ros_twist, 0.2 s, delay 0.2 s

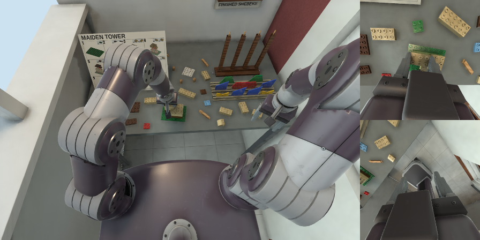R 279 -342 220, 1 0 -100, -58 -82 0, 71. L 484 22 67, 31 -4 -95, -15 -99 -1, 47. Base. Camera 3 -4 787, 47 -3 -88, -6 -100 0

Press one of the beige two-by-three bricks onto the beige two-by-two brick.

right_twist: {linear: {x: 0.000, y: 0.000, z: 0.000}, angular: {x: 0.00, y: 0.00, z: 0.00}}
right_gripper: {position: 0.071}
left_twist: {linear: {x: -0.001, y: -0.001, z: 0.027}, angular: {x: 0.03, y: -0.03, z: 0.04}}
left_gripper: {position: 0.037}
cmd_vel: {linear: {x: 0.000, y: 0.000}, angular: {z: 0.00}}
